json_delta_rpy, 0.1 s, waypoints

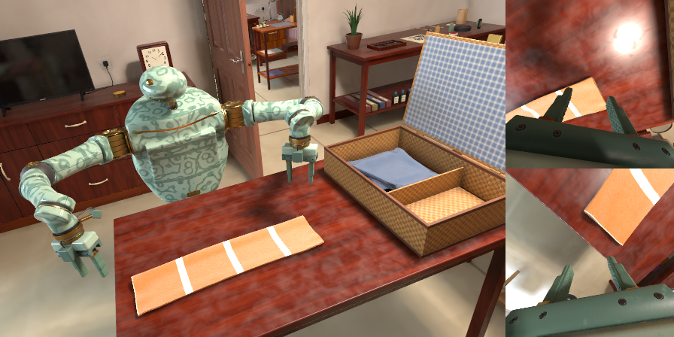R 637 -359 915, 11 11 -99, 57 81 16, 60. L 548 318 941, 11 -8 -99, 63 77 1, 60. Base. Camera 1452 -134 1596, -82 26 -51, 36 93 -10

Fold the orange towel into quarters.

{"right": {"position": {"x": 0.0, "y": 2.9, "z": 1.2}, "rotation": {"roll": -0.2, "pitch": 0.0, "yaw": -0.3}}, "left": {"position": {"x": -0.1, "y": 2.4, "z": -0.8}, "rotation": {"roll": -0.2, "pitch": 0.0, "yaw": 0.0}}, "base": {"forward": 0.0, "left": 30.9, "turn_left": 0.0}}
